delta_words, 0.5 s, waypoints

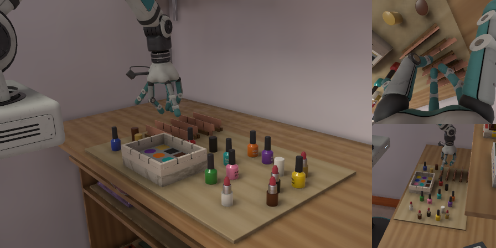R -78 307 1159, 3 100 2, 78 -4 62, 18, tips 0 -17 147, 111 -36 130, 10 14 146, -10 14 147, -111 -36 130. Base. Camera 1270, -1 30 95, 100 5 0

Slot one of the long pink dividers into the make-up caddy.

R down 54 away 1 open 1i502499498m500500500r500500500l498499498 B500500500
